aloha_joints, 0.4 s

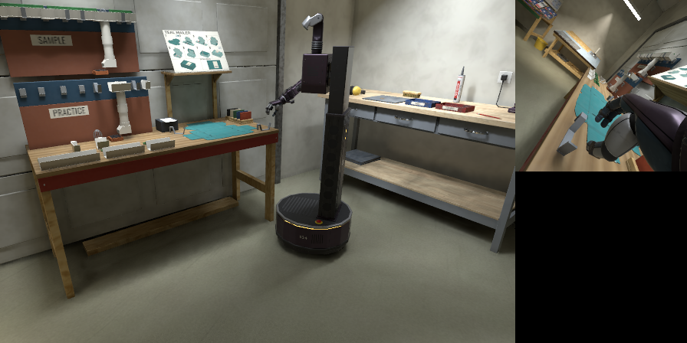R joints 53 71 -99 128 -19 -16 78, 371 -119 846, 26 30 -92, 60 70 39, 30, tips 13 18 104, 20 61 105, 5 61 105, -8 34 56, -18 33 50. Torso joints 670. Base. Camera -421 2057 1301, 35 -86 -36, -92 -38 1
[0.919, 1.245, -1.729, 2.229, -0.339, -0.283, 1.357, 0.38, 0.013, 0.018, 0.104, 0.020, 0.061, 0.105, 0.005, 0.061, 0.105, -0.008, 0.034, 0.056, -0.018, 0.033, 0.050, 0.670, 0.000, 0.000, 0.000]

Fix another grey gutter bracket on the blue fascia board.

[0.741, 1.197, -1.619, 2.143, -0.494, -0.222, 1.417, 0.38, 0.013, 0.018, 0.104, 0.020, 0.062, 0.105, 0.005, 0.061, 0.105, -0.008, 0.034, 0.056, -0.017, 0.033, 0.050, 0.670, 0.000, 0.000, 0.000]
